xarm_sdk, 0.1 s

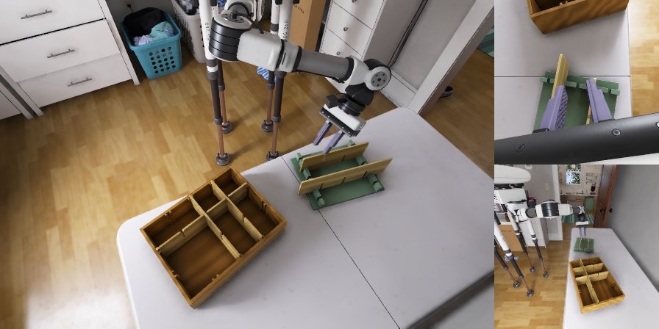R 714 201 910, 32 -44 -84, -81 -59 0, 28. Base. Camera 1195 -25 1545, -55 1 -83, 3 100 -1
arm.set_servo_cartesian([713.7, 201.1, 909.6, -179.9, -33.1, -53.9])
arm.set_gripper_position(217)
base.move(0.0, 0.0, 0.0)

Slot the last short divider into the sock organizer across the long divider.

arm.set_servo_cartesian([697.8, 228.7, 904.6, -179.9, -33.1, -63.9])
base.move(0.1, -0.1, 0.0)
